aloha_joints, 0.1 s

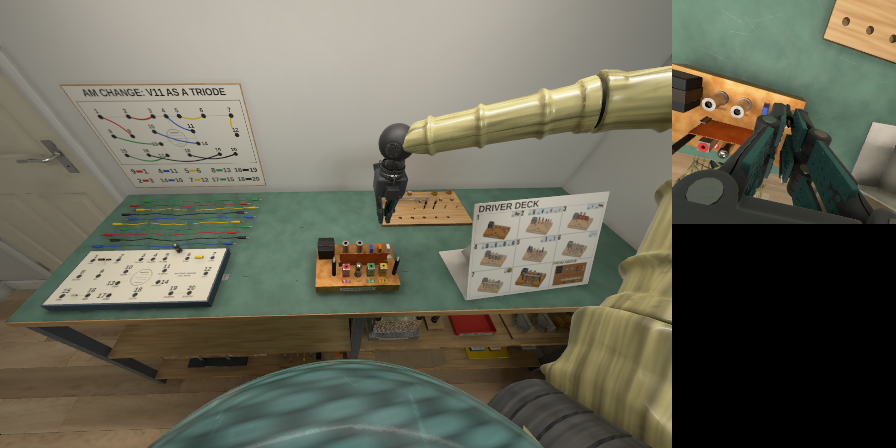R joints 134 51 42 121 -73 -68 -114, 623 -261 194, 1 -1 -100, -17 -99 1, 9. Torso joints 649. Base. Camera 130 -16 680, 69 -13 -71, -19 -98 0
[2.332, 0.887, 0.735, 2.119, -1.280, -1.185, -1.990, 0.08, 0.649, 0.000, 0.000, 0.000]

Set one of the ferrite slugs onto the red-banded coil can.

[2.338, 0.840, 0.766, 2.195, -1.263, -1.162, -1.882, 0.00, 0.648, 0.000, 0.000, 0.000]
